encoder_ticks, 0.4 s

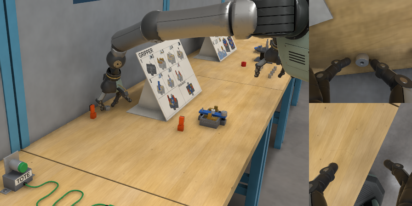R joints 108 41 -123 124 -72 -22 -73, 502 -247 144, 35 -18 -92, -44 -90 0, 89, tips 0 -54 146, 23 103 129, 0 53 147, -23 102 129. L joints 79 36 -106 42 -50 5 26, 726 443 20, 31 4 -95, -24 97 -4, 37, tips 0 28 145, 23 -101 130, 0 -26 147, -23 -103 129. Torso joints 830. Base. Camera -632 969 619, 81 -45 -37, -47 -88 4
3277,2511,649,3464,1229,1794,1222,89,0,-54,146,23,103,129,0,53,147,-23,102,129,2942,2461,839,2529,1484,2102,2346,37,0,28,145,23,-101,130,0,-26,147,-23,-103,129,830,0,0,2048

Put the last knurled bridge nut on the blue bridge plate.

3277,2511,649,3464,1229,1794,1222,89,0,-54,145,23,102,129,0,53,147,-23,103,129,2940,2470,841,2546,1486,2086,2355,25,0,21,145,23,-102,129,0,-19,147,-23,-103,129,830,0,0,2048
